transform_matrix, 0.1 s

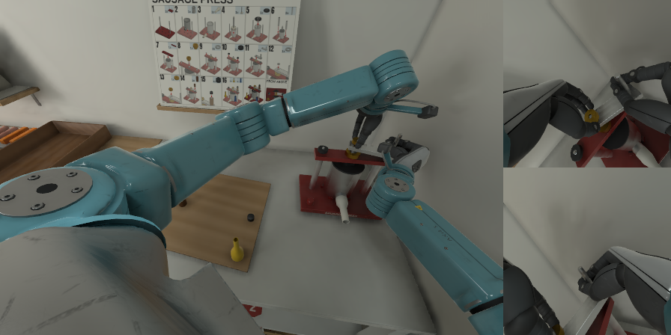R 694 135 237, 69 71 -16, 72 -68 13, 0, tips 14 41 122, 20 48 125, 4 46 123. L 644 202 233, 0 0 -100, -89 -46 0, 27, tips 15 -26 125, 24 -69 126, 7 -68 126. Base. Head 47 42. Camera 110 61 553, 50 54 -67, 74 -68 0
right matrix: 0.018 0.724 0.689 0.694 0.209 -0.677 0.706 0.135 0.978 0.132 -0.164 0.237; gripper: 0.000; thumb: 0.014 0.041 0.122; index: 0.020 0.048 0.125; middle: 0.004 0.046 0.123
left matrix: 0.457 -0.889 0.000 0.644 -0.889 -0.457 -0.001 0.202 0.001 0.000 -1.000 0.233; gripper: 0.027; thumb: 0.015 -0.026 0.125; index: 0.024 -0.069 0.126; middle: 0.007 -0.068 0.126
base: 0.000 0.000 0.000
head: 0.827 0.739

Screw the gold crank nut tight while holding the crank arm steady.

right matrix: 0.017 0.724 0.690 0.695 0.211 -0.677 0.705 0.135 0.977 0.133 -0.164 0.237; thumb: 0.018 0.058 0.116; index: 0.019 0.037 0.120; middle: 0.004 0.044 0.122
left matrix: 0.257 -0.967 0.000 0.644 -0.967 -0.257 -0.001 0.203 0.002 0.000 -1.000 0.232; gripper: 0.008; thumb: 0.015 -0.029 0.124; index: 0.024 -0.063 0.125; middle: 0.007 -0.063 0.125
